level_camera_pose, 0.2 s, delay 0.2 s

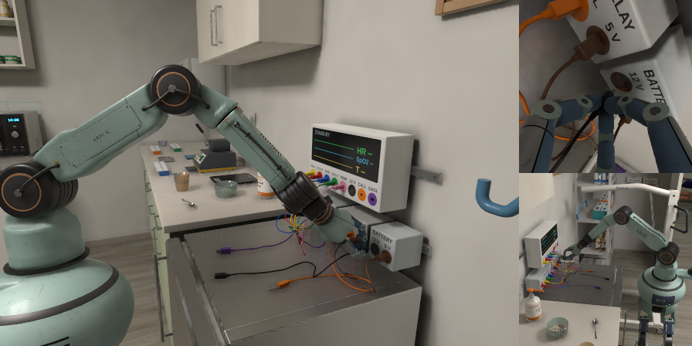R 260 396 777, 68 68 26, 63 -38 -68, 7, tips 0 -14 146, 6 4 143, -12 8 146. Base. Camera 483, 0 24 97, 100 0 0
R565599444568568526563462432007t500500500i500500500m500500500 B500500500

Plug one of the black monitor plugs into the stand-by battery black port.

R567599445568568526563462432000t500504498i501500501m504495497
